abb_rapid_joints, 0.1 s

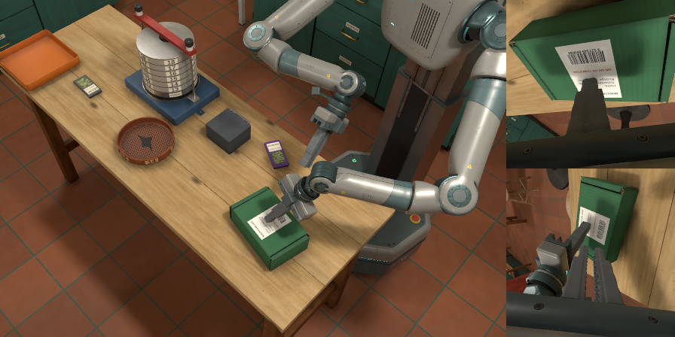R joints 62 12 -89 121 18 -98 5, 557 76 232, 68 17 -71, -72 1 -69, 10. L joints 48 30 -63 90 48 -62 46, 705 107 101, 40 -32 -86, 16 95 -28, 0. Torso joints 861. Base. Camera 1237 700 1420, -36 -47 -80, -81 59 2
T_ROB_R: MoveAbsJ [61.7,12.2,-89.1,120.8,18.2,-98.2,5.4], vmax, fine, tool0;
T_ROB_R: g_MoveTo 10.1;
T_ROB_L: MoveAbsJ [48.1,30.4,-63.2,89.9,48.1,-62.1,46.2], vmax, fine, tool0;
T_ROB_L: g_MoveTo 0.0;
Set_torso [861.4];
Set_base [0.0,0.0,0.0];

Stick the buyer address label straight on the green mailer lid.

T_ROB_R: MoveAbsJ [62.1,11.8,-88.4,122.6,19.2,-100.7,5.8], vmax, fine, tool0;
T_ROB_L: MoveAbsJ [47.6,31.1,-64.1,91.2,47.5,-61.5,47.4], vmax, fine, tool0;
